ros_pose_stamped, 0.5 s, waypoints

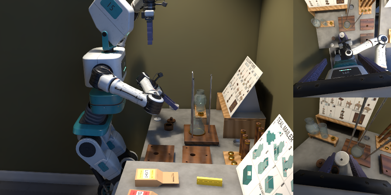R 437 -13 886, 70 13 -70, 18 -98 -1, 56. L 303 4 1278, 0 0 -100, 0 -100 0, 128. Base. Camera 373 -1701 1555, -6 94 -34, 100 5 -3
right_pose: {position: {x: 0.4375, y: -0.0130, z: 0.8859}, orientation: {x: -0.919, y: -0.079, z: -0.385, w: 0.038}}
right_gripper: {position: 0.0557}
left_pose: {position: {x: 0.3027, y: 0.0040, z: 1.2778}, orientation: {x: 1.000, y: 0.000, z: 0.001, w: 0.001}}
left_gripper: {position: 0.1280}
base: {forward: 0.0000, left: 0.0000, turn_left: 0.000}

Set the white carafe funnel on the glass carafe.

right_pose: {position: {x: 0.4935, y: -0.0945, z: 0.8845}, orientation: {x: -0.923, y: 0.025, z: -0.383, w: -0.009}}
right_gripper: {position: 0.0493}
left_pose: {position: {x: 0.3027, y: 0.0039, z: 1.2778}, orientation: {x: 1.000, y: 0.000, z: 0.001, w: 0.001}}
base: {forward: -0.0002, left: 0.0000, turn_left: 0.000}
